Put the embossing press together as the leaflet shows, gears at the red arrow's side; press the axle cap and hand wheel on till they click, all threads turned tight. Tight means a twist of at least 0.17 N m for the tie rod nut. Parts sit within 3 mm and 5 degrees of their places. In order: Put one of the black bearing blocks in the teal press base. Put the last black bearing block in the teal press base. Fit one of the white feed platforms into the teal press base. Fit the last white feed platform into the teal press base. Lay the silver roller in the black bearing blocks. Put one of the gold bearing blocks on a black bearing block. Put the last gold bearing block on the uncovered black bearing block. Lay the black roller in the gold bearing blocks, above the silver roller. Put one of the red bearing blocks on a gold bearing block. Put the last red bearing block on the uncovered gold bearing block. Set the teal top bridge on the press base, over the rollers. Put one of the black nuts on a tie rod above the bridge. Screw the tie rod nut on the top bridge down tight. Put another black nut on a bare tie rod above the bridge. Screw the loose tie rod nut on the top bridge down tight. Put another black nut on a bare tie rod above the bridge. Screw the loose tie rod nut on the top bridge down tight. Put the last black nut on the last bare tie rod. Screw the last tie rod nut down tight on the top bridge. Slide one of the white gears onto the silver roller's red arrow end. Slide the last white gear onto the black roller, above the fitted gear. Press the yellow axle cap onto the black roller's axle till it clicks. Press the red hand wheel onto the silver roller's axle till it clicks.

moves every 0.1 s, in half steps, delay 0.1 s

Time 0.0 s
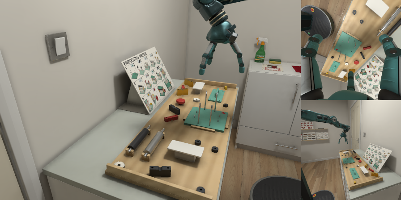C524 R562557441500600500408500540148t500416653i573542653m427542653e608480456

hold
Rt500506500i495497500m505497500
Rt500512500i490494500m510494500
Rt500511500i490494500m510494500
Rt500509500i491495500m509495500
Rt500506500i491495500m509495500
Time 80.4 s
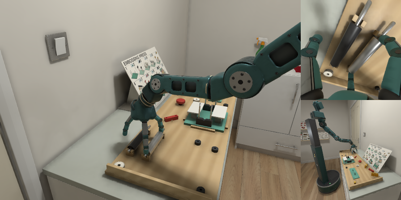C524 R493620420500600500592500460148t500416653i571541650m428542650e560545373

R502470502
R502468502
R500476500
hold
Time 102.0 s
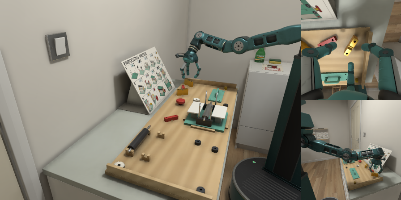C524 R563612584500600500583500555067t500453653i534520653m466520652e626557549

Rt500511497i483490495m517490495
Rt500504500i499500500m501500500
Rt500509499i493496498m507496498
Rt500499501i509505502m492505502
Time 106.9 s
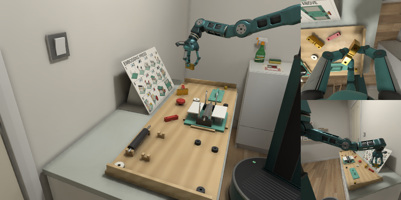C524 R563593584500600500584500554026t500486654i521512652m479512651e626534549

hold
hold
hold
hold
B500500506
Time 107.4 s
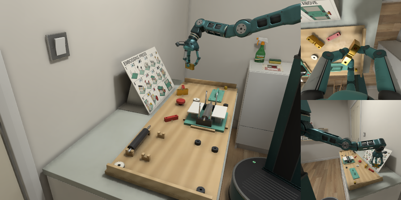C524 R563593584500600500584500554026t500486654i521512652m479512651e626535549

B500500519
B500500534
R498496496 B500500548
B500500558
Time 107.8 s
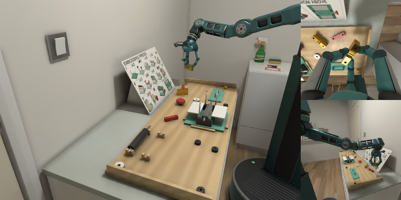C524 R559593577500600500581500559026t500486654i521512652m479512651e624535545

B500500566
R500498498 B500500570
B500500571
R502496500500498500500 B500500569
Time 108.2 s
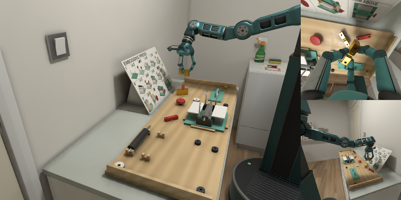C524 R546593543500600500566500575026t500486654i521512652m479512651e617535524

R502496500 B500500565
R502498500500500500500 B500500557
B500500546
B500500534
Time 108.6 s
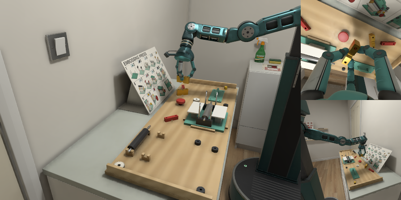C524 R543593516500600500552500586026t500486654i521512652m479512651e615535512

R500496504 B500500519
B501500506
R500496504 B506500500
B510500499
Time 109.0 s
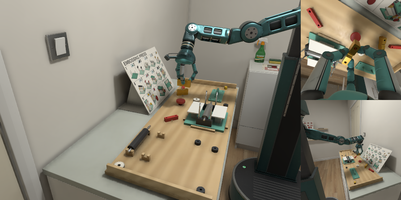C524 R542593506500600500546500589026t500486654i521512652m479512651e614534506

hold
B502500494
B500500482
R505496511 B500500466
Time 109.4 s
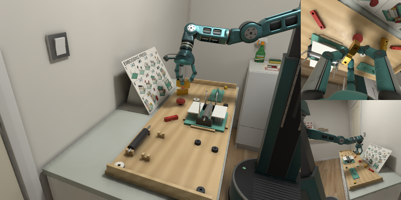C524 R541593504500600501547499588026t500486654i521512652m479512651e614534506

B500500452
R500498502500502500500 B500500442
B500500435
R500498500 B500500430
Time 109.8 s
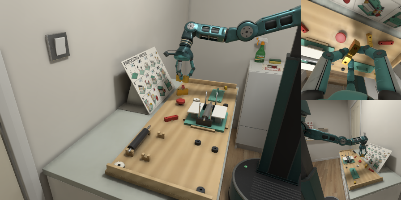C524 R543593530500600501560499580026t500486654i521512652m479512651e615534520

B500500429
B500500431
B500500436
B500500445
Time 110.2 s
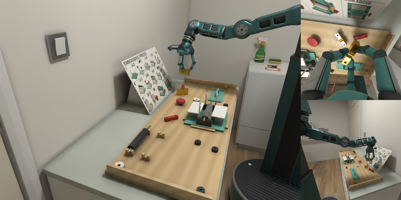C524 R552593563500600500576500565026t500486654i521512652m479512651e621534538

B500500457
R500496496 B500500470
R500498496 B500500485
R498498496
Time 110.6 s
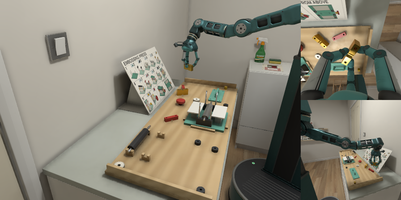C524 R561593580500600500583500555026t500486654i521512652m479512651e624534545

hold
hold
hold
hold
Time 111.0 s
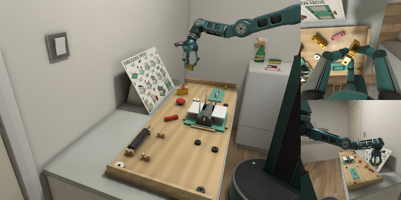C524 R560593580500600500583499555026t500486654i521512652m479512651e624534545

R500498496
R501496474500496500500
R499496446500492500500
R500494420500490500500
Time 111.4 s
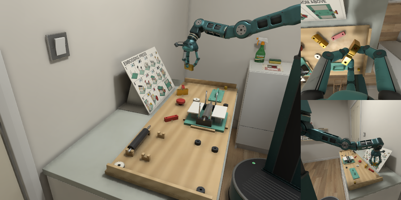C524 R560593576500600500582500557026t500486654i522512652m479512651e625541541

R500494401500488500500
R500494398500488500500
R500494398500488500500
R498494397500486500500
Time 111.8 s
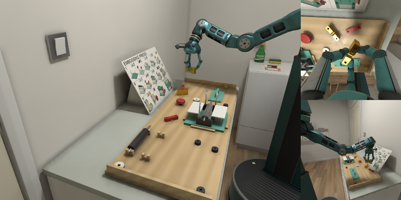C524 R560592558500600501577500563026t500486654i522512652m479512651e626552532

R498494397498486500500
R498492397498488500500
R500494398500488500500
R500494398500486500500
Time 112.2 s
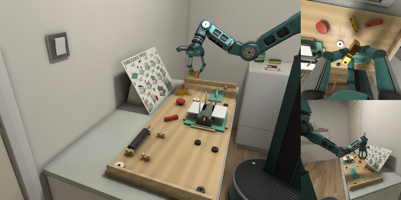C524 R560591535500600501571500571026t500486654i522512652m479512651e626561520

R500494398498486498500
R498494397498488500500
R498494397500488500500
R498494397500486500500
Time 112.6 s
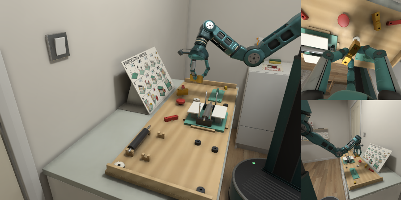C524 R560590509500600501562500578026t500486654i522512652m479512651e626565506

R500496398498486500500
R500498398498486500500
R500498398500488500500
R498496397500488500500
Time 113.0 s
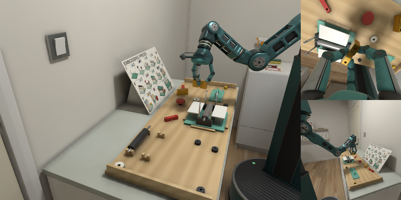C524 R559590486500600501554499584026t500486654i522512652m479512651e625566495

R498498397498486500500
R500498400498486500500
R501498404500488500500
R500502422500490502500
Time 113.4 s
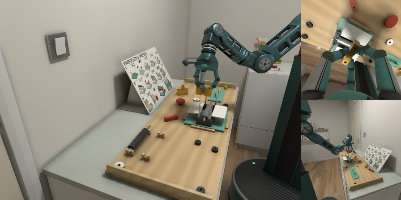C524 R559590464500600501545499589026t500486654i522512652m479512651e624564484

R499504444500492502500
R501504472
R499500492
R500498500498500500500
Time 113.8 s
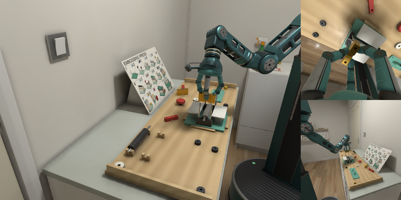C524 R559591453500600501541499591026t500486654i522512652m479512651e624564480

hold
hold
R502500500496500502500
R500504500492498501500
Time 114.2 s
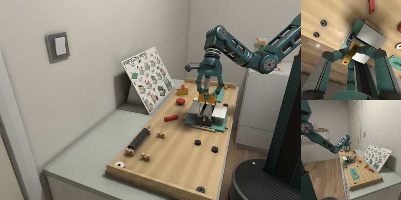C524 R559591453500600500541500591026t500486654i522512652m479512651e624564481

R500506502492498501500
R500506502
R502508500500500500500
R502508500
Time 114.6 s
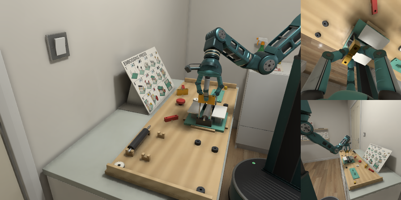C524 R559593453499600496540505592026t500486654i522512652m479512651e625565482

R500508500
R500512500
hold
hold
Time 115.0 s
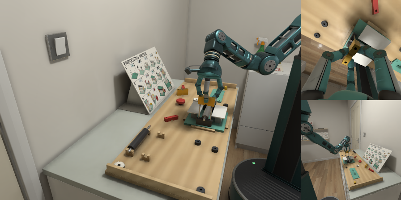C524 R559595453499600496540504592026t500486654i521512652m479512651e626566482

hold
hold
R502520502
R502546502
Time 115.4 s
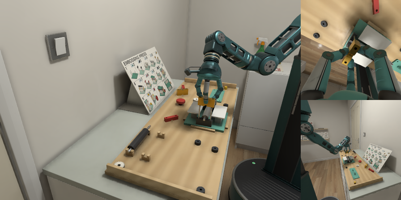C524 R559595453499600496540504592026t500486654i522512652m479512651e626566482

R502562500
R500564502
R500550502
R502530502
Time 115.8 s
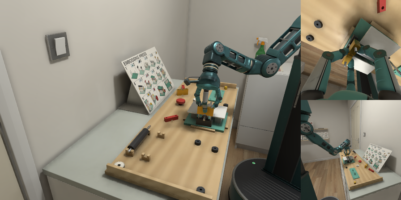C524 R559608453499600496540504592026t500486654i522512652m479512651e629569482

R502514500
hold
hold
R502502502t500504499i498499500m501500501
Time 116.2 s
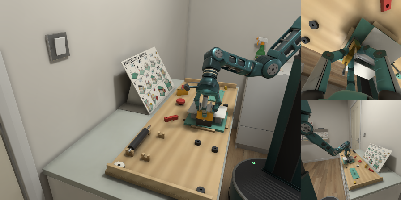C524 R559612453499600496540504592026t500486654i522513652m479512651e630570483

Rt500501500i499500500m501500500
Rt500499500i501501500m499501500
R500500500t500500499i502501500m498501500
R500486500t500499499i503502500m497502500
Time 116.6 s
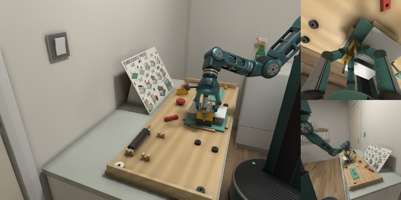C524 R559612453499600496540504592029t500483655i522513652m478513651e630570483

R498466500t500499499i503502500m497502500
R498438500t500490498i508504500m491505500
R498424504502498502500t500481498i512507500m487507501
R489432513505494507500t500482498i512507500m487508500
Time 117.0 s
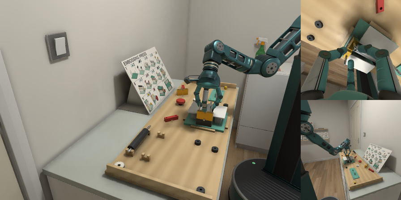C524 R559600454498600496539504592046t500473653i529517652m470517652e627567482

R478454524511490511500t500489499i507504500m492504500
R466476535517484516500i502501500m498501500
R460494544520480520500i498499500m501499500
R457500546522480522500i497498500m503498500
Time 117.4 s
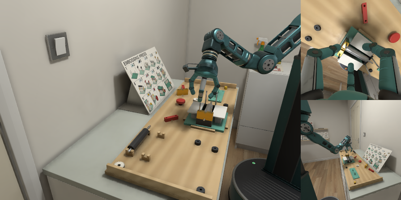C524 R553594460488599505531499595064t500463652i536521652m463521652e624565483

R459500546522480520500t500501500i496498500m504498500
R462500544522478520500m504498500
R462502542522478520500
R462504541524478518500
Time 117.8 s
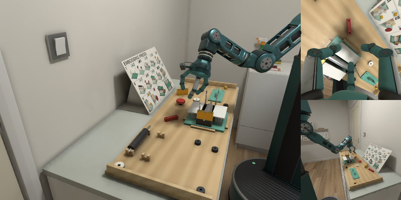C524 R542594472469593519514485598058t500463652i532519652m467519652e623563485

R464502541525476516500
R466502539523476516500
R466502539523476516500
R468502537525476514500
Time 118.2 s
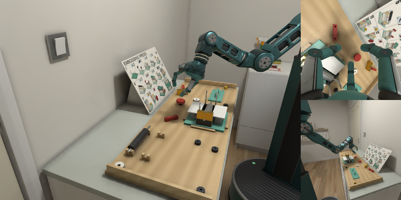C524 R534594481453584528499468595057t500464652i532518652m468518652e622563487

R468502535525476514500
R469502533525476512500
R471502531525476510500
R473502530523474510500
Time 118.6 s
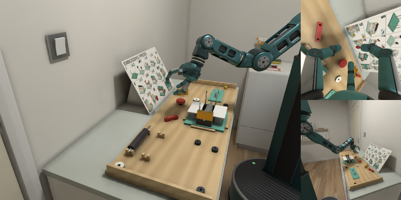C524 R526594488440573533486450585057t500464652i532518652m468518652e622562488

R475502528523474510500
R475502528525474508500
R477502526525474508500
R478502522524474506500
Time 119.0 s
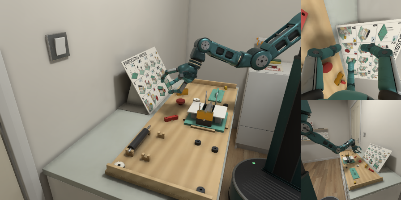C524 R520594494428562532474434571057t500464652i532518652m468518652e621562490

R480504520524474504500
R482500520525474506500
R484502521526472505500
R484502519524472502500
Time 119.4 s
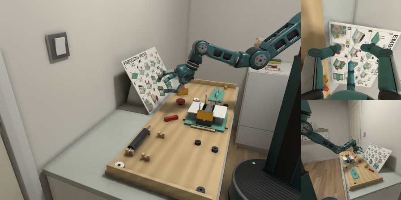C524 R516595498421554528466422553057t500464652i532518652m468518652e621562491

R484500517524474502500
R488502517524474500500
R490502515524472500500
R491500513524472500500
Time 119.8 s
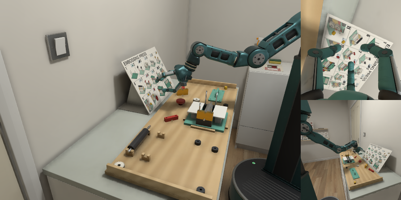C524 R513595502414548519457414526057t500464652i532518652m468518652e620561494

R493500513524474498500
R495502514524474496500
R495502514524472496500
R497504514522472496500
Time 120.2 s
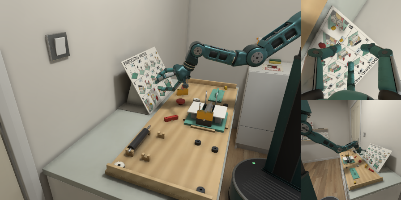C524 R511595505412547509453412500057t500464652i532518652m468518652e619559496

R499506512523472494500
R501504512523472494500
R503506512523474492500
R505508515523474492500
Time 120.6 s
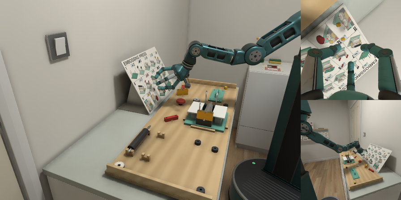C524 R511597507414551499451417475057t500464652i532518652m468518652e618558498

R505508515523472492500
R509510515523472490500
R511510515521474488500
R513510515521474488500
